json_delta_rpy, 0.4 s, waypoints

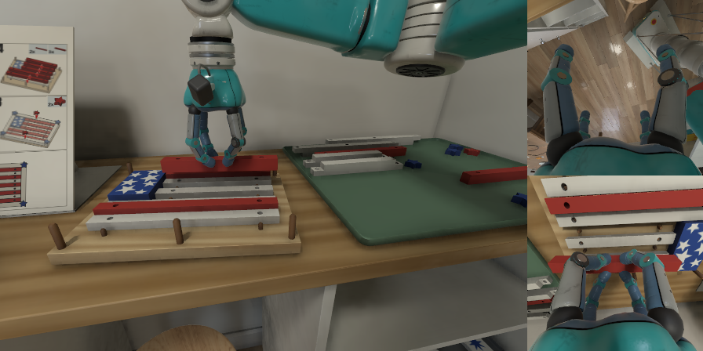R 468 -219 77, 1 -1 -100, 99 14 1, 21, tips 0 -17 121, 18 0 122, 0 17 122, -18 0 122. L 333 249 202, 0 0 -100, 0 -100 0, 126, tips 0 73 123, 73 0 123, 0 -73 123, -73 0 123. Base. Head -38 24. Camera 150 -57 202, 72 -56 -41, -62 -79 0

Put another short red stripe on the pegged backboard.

{"right": {"position": {"x": 2.9, "y": 8.5, "z": -10.4}, "rotation": {"roll": 0.3, "pitch": -0.1, "yaw": 2.1}, "grip": 0.05, "thumb": {"thumb_x": 0.0, "thumb_y": 21.9, "thumb_z": -14.0}, "index": {"index_x": -34.0, "index_y": 1.0, "index_z": -25.0}, "middle": {"middle_x": 0.0, "middle_y": -33.9, "middle_z": -25.1}, "ring": {"ring_x": 33.0, "ring_y": 1.0, "ring_z": -25.0}}, "left": {"position": {"x": -0.2, "y": -0.3, "z": 0.2}}, "base": {"forward": 0.0, "left": -0.1, "turn_left": 0.0}}
